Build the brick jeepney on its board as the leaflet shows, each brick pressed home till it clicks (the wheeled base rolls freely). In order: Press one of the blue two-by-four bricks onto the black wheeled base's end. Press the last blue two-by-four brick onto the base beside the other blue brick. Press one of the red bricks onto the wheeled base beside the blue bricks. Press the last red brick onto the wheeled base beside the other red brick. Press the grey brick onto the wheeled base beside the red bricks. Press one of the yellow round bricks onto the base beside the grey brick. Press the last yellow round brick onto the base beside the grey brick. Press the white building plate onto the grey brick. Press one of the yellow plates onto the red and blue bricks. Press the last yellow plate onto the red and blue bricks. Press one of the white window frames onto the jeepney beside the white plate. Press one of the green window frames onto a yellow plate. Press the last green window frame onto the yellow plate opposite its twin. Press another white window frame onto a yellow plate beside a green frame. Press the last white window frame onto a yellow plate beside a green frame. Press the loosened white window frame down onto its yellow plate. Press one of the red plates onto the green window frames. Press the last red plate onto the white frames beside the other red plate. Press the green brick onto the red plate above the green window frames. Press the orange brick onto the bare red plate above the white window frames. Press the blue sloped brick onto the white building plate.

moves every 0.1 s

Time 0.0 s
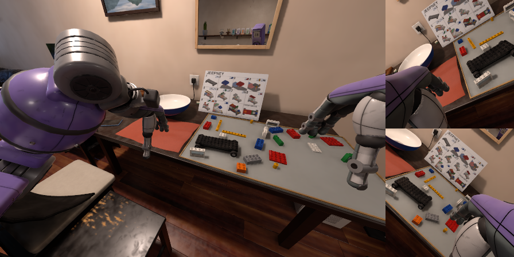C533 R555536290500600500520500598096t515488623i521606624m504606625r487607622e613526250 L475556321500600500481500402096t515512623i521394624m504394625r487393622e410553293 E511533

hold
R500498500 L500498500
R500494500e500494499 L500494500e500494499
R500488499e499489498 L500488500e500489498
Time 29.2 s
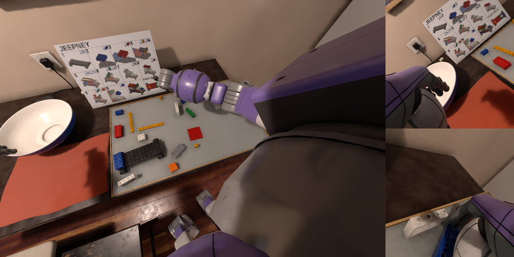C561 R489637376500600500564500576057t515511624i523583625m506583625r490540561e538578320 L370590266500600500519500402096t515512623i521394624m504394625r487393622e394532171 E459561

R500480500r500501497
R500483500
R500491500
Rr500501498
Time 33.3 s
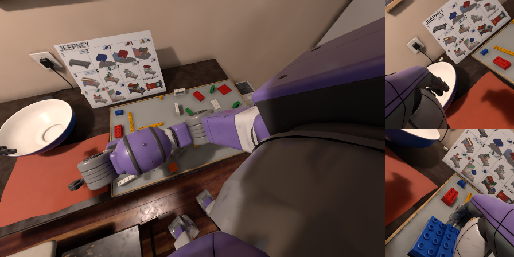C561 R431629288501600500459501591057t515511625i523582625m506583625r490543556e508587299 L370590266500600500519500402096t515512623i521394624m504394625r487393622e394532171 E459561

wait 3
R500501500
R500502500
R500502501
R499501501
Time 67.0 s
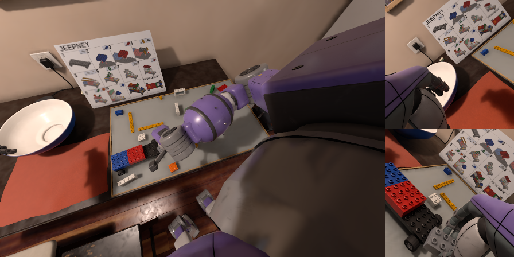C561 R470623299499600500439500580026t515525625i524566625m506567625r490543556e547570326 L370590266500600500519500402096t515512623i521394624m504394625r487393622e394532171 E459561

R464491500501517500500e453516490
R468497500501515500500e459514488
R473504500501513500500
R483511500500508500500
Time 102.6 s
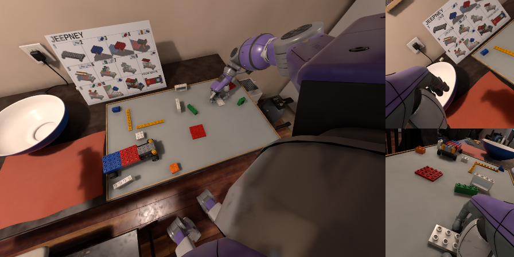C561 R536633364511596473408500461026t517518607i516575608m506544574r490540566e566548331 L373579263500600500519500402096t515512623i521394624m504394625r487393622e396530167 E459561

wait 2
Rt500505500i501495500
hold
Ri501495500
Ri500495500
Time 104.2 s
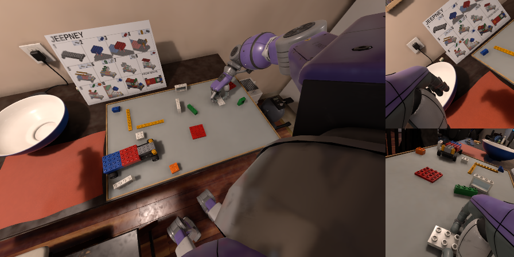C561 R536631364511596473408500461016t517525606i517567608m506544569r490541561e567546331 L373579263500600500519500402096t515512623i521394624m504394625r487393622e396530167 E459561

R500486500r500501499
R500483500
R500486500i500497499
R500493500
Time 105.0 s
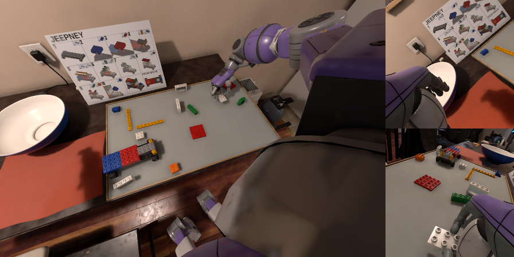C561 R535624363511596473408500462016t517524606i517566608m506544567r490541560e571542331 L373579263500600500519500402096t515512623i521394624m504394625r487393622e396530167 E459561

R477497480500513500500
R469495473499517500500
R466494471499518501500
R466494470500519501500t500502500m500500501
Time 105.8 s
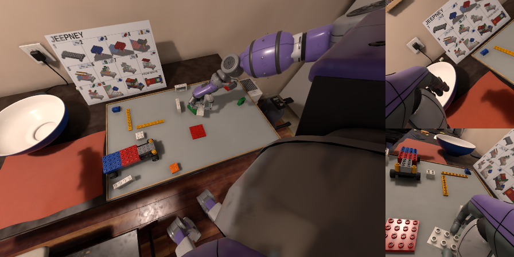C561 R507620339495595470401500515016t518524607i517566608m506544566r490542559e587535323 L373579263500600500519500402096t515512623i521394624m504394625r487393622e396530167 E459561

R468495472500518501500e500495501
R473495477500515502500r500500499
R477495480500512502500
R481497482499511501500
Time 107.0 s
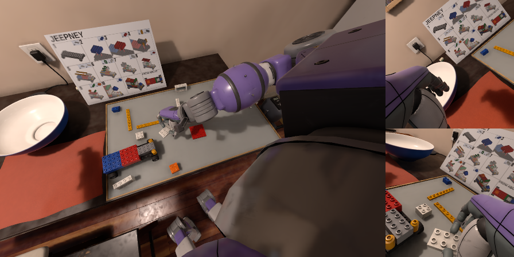C561 R472614309475595480430497572016t517525607i517567608m506544565r490542557e573550328 L373578262500600500519500402096t515512623i521394624m504394625r487393622e396530167 E459561

R465497469501519501500
R467499470501518501500e441541496
R471501474501517500500
R475504478501514500500
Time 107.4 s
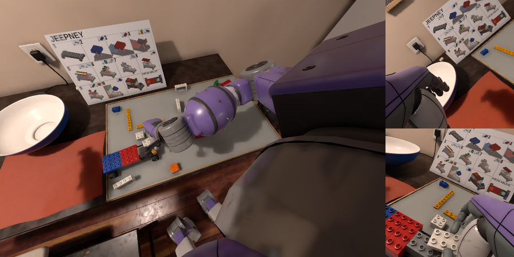C561 R458614297470595489453495588016t517525607i517567608m506544565r490542557e545570325 L373578262500600500519500402096t515512623i521394624m504394625r487393622e396530167 E459561

R481507483500510500500
R488509489500507500500t500502499m500500499
Ri501495498
R499502499t500501499m500500501r500500501
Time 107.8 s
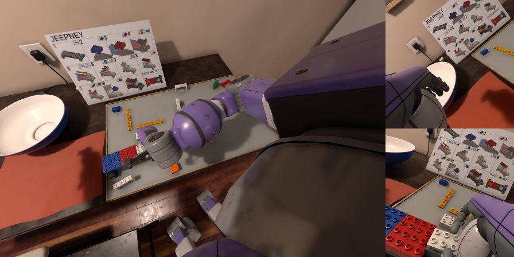C561 R454616294469595491459495591016t517525607i518567608m506544564r490542557e540575322 L373578263500600500519500402096t515512623i521394624m504394625r487393622e396530167 E459561

R500500500m500500502r500499502
Rm500500503
hold
hold
R500500500499500502500
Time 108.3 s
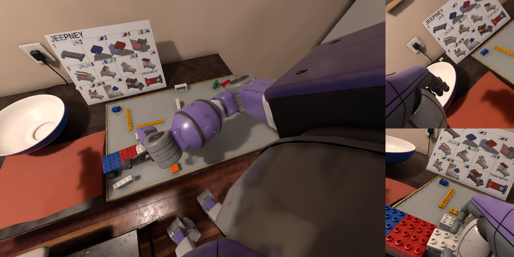C561 R454616294469595491459495591016t518524607i518566608m506544568r490541559e540574322 L373578263500600500519500402096t515512623i521394624m504394625r487393622e396530167 E459561

R501500501497500504500
R501501501496499506500
R501500501495499506500
R501500500495499506500e512495502
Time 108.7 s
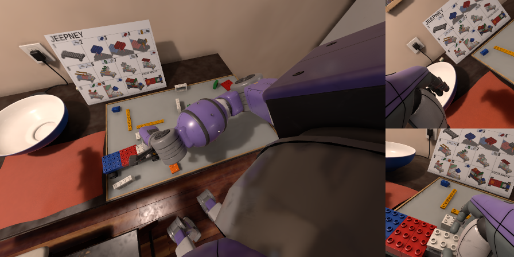C561 R454616294462592486458497591016t518524607i518566608m506544568r490541559e544574322 L373578262500600500519500402096t515512623i521394624m504394625r487393622e396530167 E459561

R501500500496500506500
R500501500497500504500
R500503500
hold
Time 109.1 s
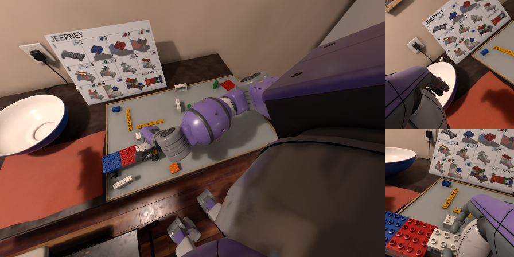C561 R454617294457589481458499591016t518524607i518566608m506544568r490541559e548573322 L373578262500600500519500402096t515512623i521394624m504394625r487393622e396530167 E459561

hold
hold
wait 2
R500502500
R500504500
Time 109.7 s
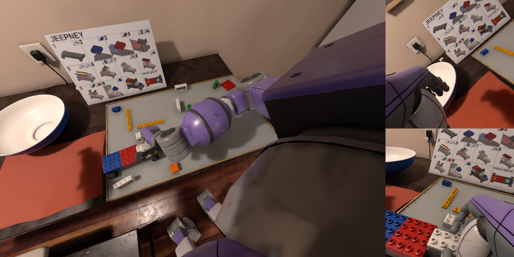C561 R454618294457589481458499591016t518524607i518566608m506544568r490541559e548573322 L373578263500600500519500402096t515512623i521394624m504394625r487393622e396530167 E459561

hold
R500502501
R500501500
R501501499
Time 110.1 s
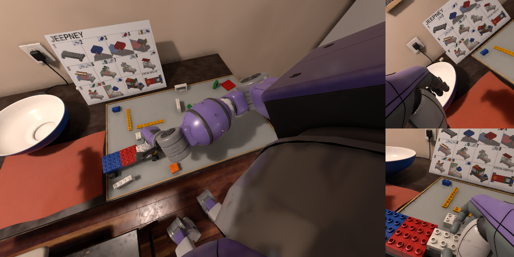C561 R454618294457589481458499591016t518524607i518566608m506544568r490541559e548573322 L373578263500600500519500402096t515512623i521394624m504394625r487393622e396530167 E459561

R500502500t499502499
Ri500496499r500500501
R500502501
R500503501
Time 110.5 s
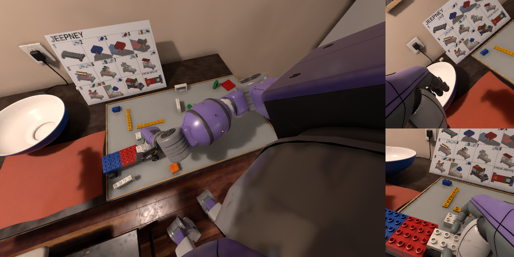C561 R454618294457588481458499591016t518524607i517566608m506544568r490541560e548574322 L373578263500600500519500402096t515512623i521394624m504394625r487393622e396530167 E459561

R500504501
R500505501t499503498m500500499r500500499
Ri501495498
Rm500500498r500501498
Rm500500498
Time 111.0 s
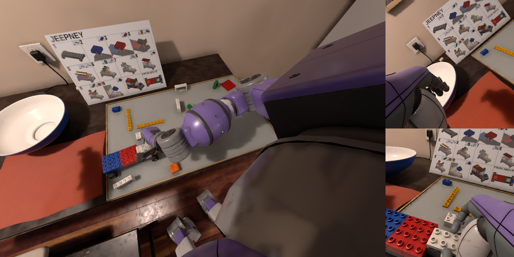C561 R454618294457588481458499591016t518524607i518566608m506544566r490542558e548574322 L373578263500600500519500402096t515512623i521394624m504394625r487393622e396530167 E459561

hold
Ri500496499
R500502501t499501500i500499500
R500501500t500499500i500501500m500500501
R500501500500500500500t500498500
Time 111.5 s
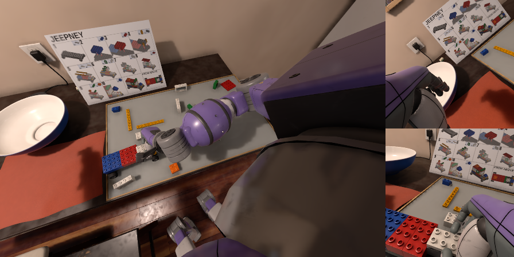C561 R454618294457589481458499591016t518524607i518567608m506544565r490542558e548574322 L373578263500600500519500402096t515512623i521394624m504394625r487393622e396530167 E459561

Rt500497500i500502500
Rt500497500i500503500
Rt499496500i499506500m500500501r500499502
Rt499498500m500499504r500499504
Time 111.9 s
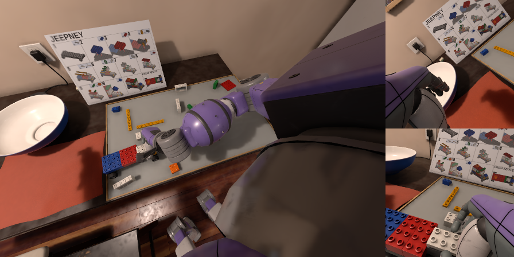C561 R454619294457588481458499591022t518520607i517570608m506544566r490542559e548574322 L373578263500600500519500402096t515512623i521394624m504394625r487393622e396530167 E459561

Rm500500506r500499505
Rm500500506r500499505
Rt499500499
R499499500501500499500m500500502
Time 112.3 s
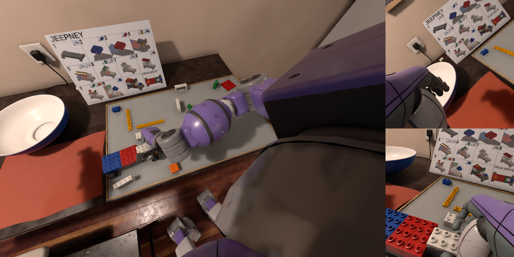C561 R454619294457588481458499591024t517519607i517574608m506544573r490540565e548574322 L373578263500600500519500402096t515512623i521394624m504394625r487393622e396530167 E459561

R499498500503500494500r500500501
R498496499505500488500m500500501
R497495499506500485500e468498502
R497495499507500484500e465497501
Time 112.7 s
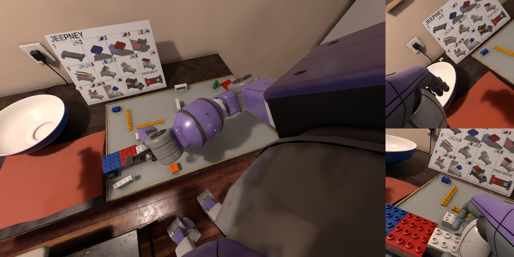C561 R454618293470595487458499591024t516519606i517574608m506544574r490540566e540574322 L373578263500600500519500402096t515512623i521394624m504394625r487393622e396530167 E459561

R498495499507500485500e467498499
R498495499507500485500e468498497
R497495499507500485500e467498496
R497496499506500485500e469497495
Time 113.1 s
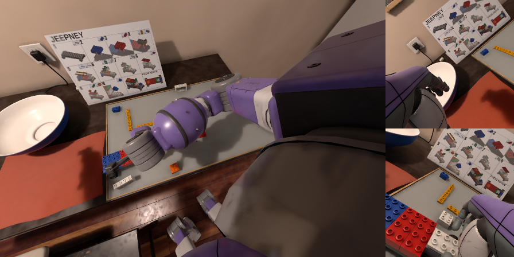C561 R454616294491600497458499591024t516519606i517574608m506544574r490540566e526573321 L373578263500600500519500402096t515512623i521394624m504394625r487393622e396530167 E459561

R499498499504500490500
hold
hold
hold
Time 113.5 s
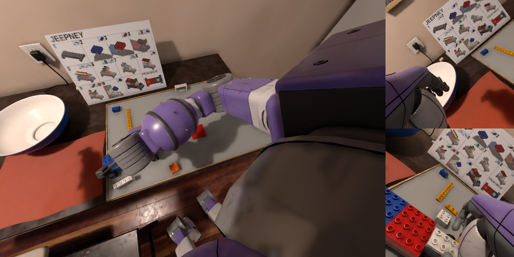C561 R454615294500600501458500591024t516519606i517574608m506544574r490540566e521573320 L373578263500600500519500402096t515512623i521394624m504394625r487393622e396530167 E459561

R502501501t500502500i500497500
R503502502t500504500i500495500
R503501502
Rt501503500i501495500
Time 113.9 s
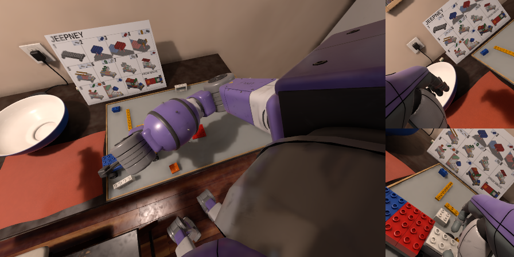C561 R455616294500600501458500591019t516522606i517569608m506544574r490540566e522573321 L373578263500600500519500402096t515512623i521394624m504394625r487393622e396530167 E459561

Rt501503500i501495500
Ri501495500
Rt500503500i500495500
Rt500503500i500495500
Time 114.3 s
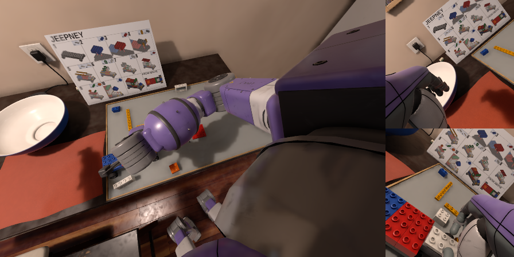C561 R455616294500600501458500591013t517526606i518563608m506544574r490540566e522573321 L373578263500600500519500402096t515512623i521394624m504394625r487393622e396530167 E459561

Rt500504500i500495500
R500501500t500504500i500495500
R500503500t500504500i500495500
R500506500t501504500i501495500
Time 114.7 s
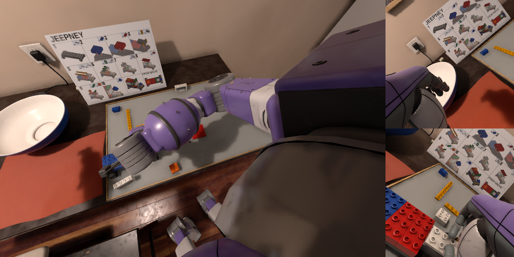C561 R455616294500600501458500591005t517531606i518557608m506544574r490540566e523573321 L373578263500600500519500402096t515512623i521394624m504394625r487393622e396530167 E459561

R500510500t501504500i501495500
R501513499499500500500t500504500i500496500
R502518499t500503501i500497501
R502520500t500503501
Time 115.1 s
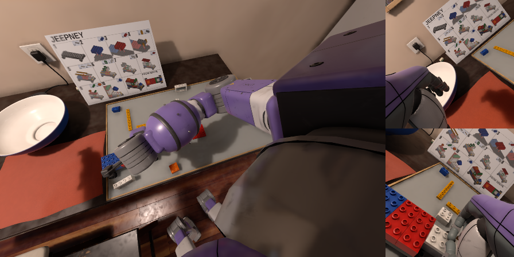C561 R454618294498600500458499591000t518537604i520551605m506544574r490540566e523574320 L373578263500600500519500402096t515512623i521394624m504394625r487393622e395530168 E459561

R503519500
R499500501500500500500t500502503
hold
Rt500502502
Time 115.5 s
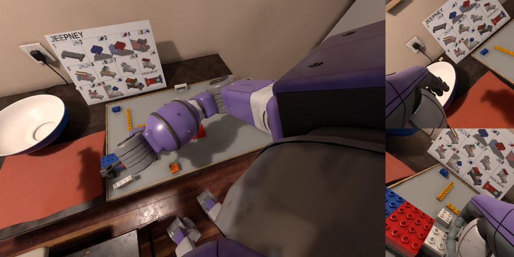C561 R454618294498600500458499591000t517538606i519551607m506544574r490540566e524574320 L373579263500600500519500402096t515512623i521394624m504394625r487393622e396530167 E459561

Rt500504501
hold
R501502500t501500500
R501502500t501501499i501497499m500500498r500500499
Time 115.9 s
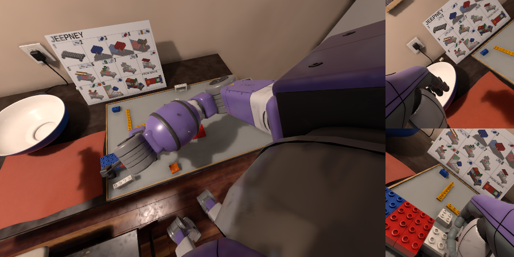C561 R454618295498600500458499591000t517540606i519552608m506544574r490540566e523574320 L373578263500600500519500402096t515512623i521394624m504394625r487393622e396530167 E459561

R501501500m500500497r500500497
Rt501504498i501495498m500500497
R501499499i500495497m500500497r500500497
R503492499500500498500t500506497i500495497m500500497r500500497
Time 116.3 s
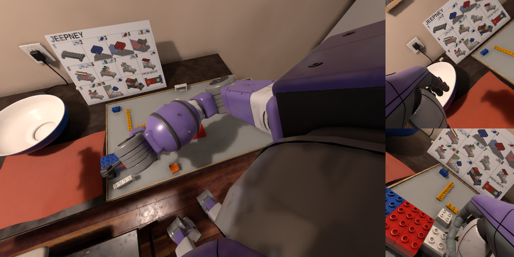C561 R454617294498600500458499591000t518540606i520550607m507544571r490540562e524574320 L373578263500600500519500402096t515512623i521394624m504394625r487393622e396530167 E459561

R504487499t501506497i501494497m500500497
R502490499499500499500t501507496i501494496m500500497r500501498
Rt501508496i501494496m500500497r500501498
R500499501500500499500i501493496m500500497r500501498
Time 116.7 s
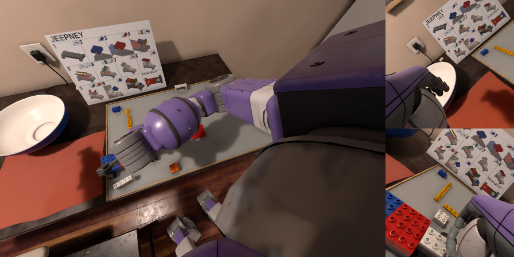C561 R455614294500600500458500591000t517540606i519550607m507544567r490541559e523573320 L373578263500600500519500402096t515512623i521394624m504394625r487393622e396530167 E459561

Rt502509495i502493495r500501498
Rt501510495i501492495m500501498r500501498
Rt501507496i500494496m500500497r500501497
Rt501501499i501499499m500500497
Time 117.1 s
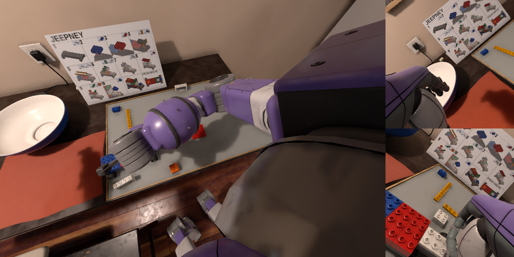C561 R455614294501600500458500591000t517540606i520550607m507545564r490543557e523573320 L373578263500600500519500402096t515512623i521394624m504394625r487393622e396530167 E459561

Rm499500500r499500500
R499501501500498500500i499500499m500500502r500500502
R494501508500492501500t500497500i499504500m500500505r500499504e506490509
R489502515499485501500t500490501i499512501m500499507r500498506
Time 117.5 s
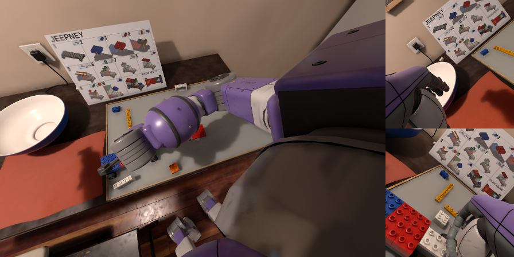C561 R454614296500600500453500588000t517539606i520552607m506544565r490542558e524571322 L373578263500600500519500402096t515512623i521394624m504394625r487393622e396530167 E459561

R487502518499482501500t500487501i498516501m500499509r500497507
R486502518499481501500t500489502i498513500m500500506r500499506
R486502518499481501500t500494500m500500504r500500504
R486501518499481502500t500498499i499502500
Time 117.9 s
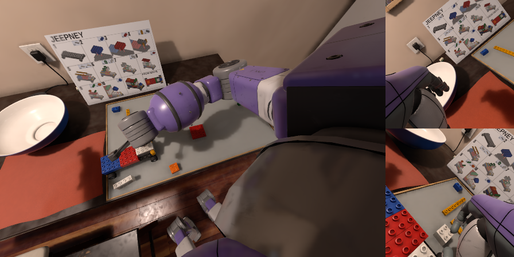C561 R448615304500600499429501570015t517526607i518568608m506543574r490540566e531564328 L373579263500600500519500402096t515512623i521394624m504394625r487393622e396530167 E459561

R486502518498482502500m500500501e512484510
R487502518498482502500t500501500i500499500
R486502518498481501500
R486503518499481501500
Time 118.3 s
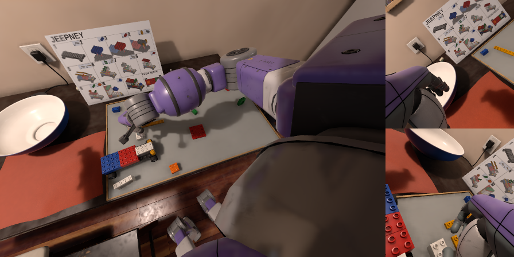C561 R442616310499600496414501551014t517526607i517568608m506543574r490540566e533559331 L373579263500600500519500402096t515512623i521394624m504394625r487393622e396530167 E459561

R486502518499481501500
R487503518498481501500
R486502519498481501500
R486503518498482501500
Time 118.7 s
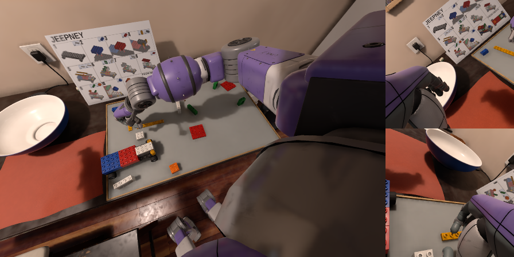C561 R436617318500600494403501525014t517527607i517568608m506543574r490540566e532554333 L373579263500600500519500402096t515512623i521394624m504394625r487393622e396530167 E459561

R486503517498482501500e486486504
R485504518499481501500
R485504519499481501500
R486504519499482500500
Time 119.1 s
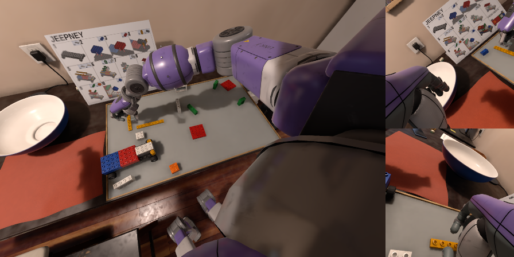C561 R430619326501600492400501498014t517527607i517568608m506543574r490540566e525549334 L373578263500600500519500402096t515512623i521394624m504394625r487393622e396530167 E459561

R486505518499482500500
R486507516498482500500
R487510515498483500500
R490511512499486500500
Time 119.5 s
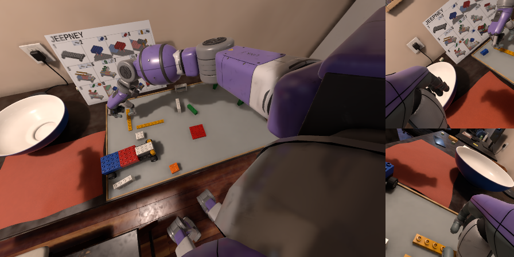C561 R425622333504599490404501473014t517527607i517568608m506543574r490540566e513554329 L373578263500600500519500402096t515512623i521394624m504394625r487393622e396530167 E459561

R495507506500492501500
R499503502
hold
hold
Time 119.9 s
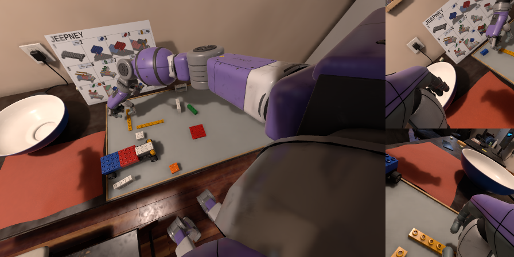C561 R423624334503599490406500466014t517527607i517568608m506543574r490540566e509555326 L373578263500600500519500402096t515512623i521394624m504394625r487393622e396530167 E459561

hold
R500510500
R500519501
R500520500
